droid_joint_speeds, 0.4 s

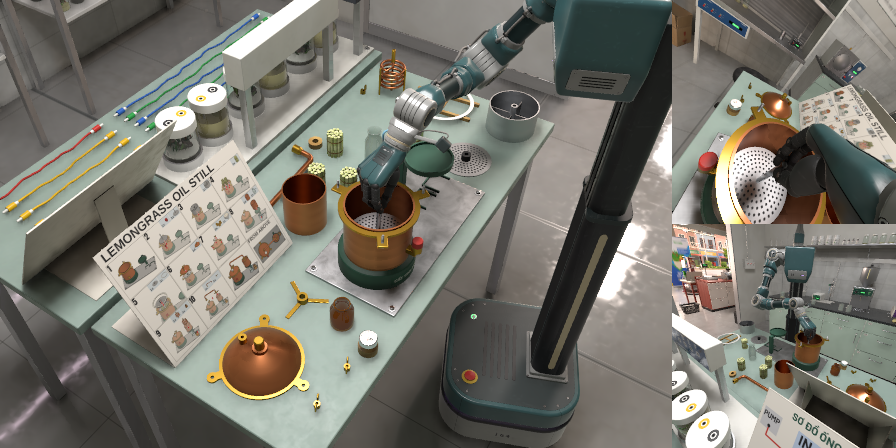R joints 28 12 -63 103 23 -64 16, 413 168 190, 0 7 -100, 61 79 5, 0, tips 17 41 124, 24 55 125, 6 48 124, -10 43 56, -22 42 51. Torso joints 895. Base. Camera 296 1224 1250, 14 -67 -73, -98 -19 -1

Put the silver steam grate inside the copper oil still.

[-0.02, 0.00, -0.01, -0.07, -0.02, 0.07, -0.02, 1.00, 0.000, 0.000, 0.000, 0.000, 0.000, 0.000, 0.000, 0.000, 0.000, 0.000, 0.000, 0.000, 0.000, 0.000, 0.000, 0.000, 0.000, 0.000, 0.000]
